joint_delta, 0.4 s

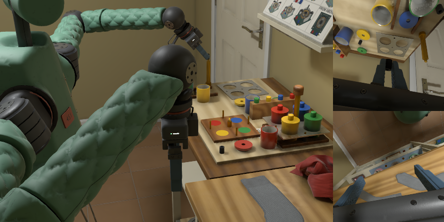R joints 115 86 -85 136 -67 109 -127, 447 -422 1125, 0 0 -100, 0 100 0, 110. L joints 88 98 -79 131 69 -69 47, 599 567 1035, 61 10 -79, -17 98 0, 14. Torso joints 578. Base. Camera 436 -1180 1603, 0 91 -42, 100 -1 -4

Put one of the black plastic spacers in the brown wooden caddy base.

R499499500499499500500500 L489474500519474489546494 B500500500
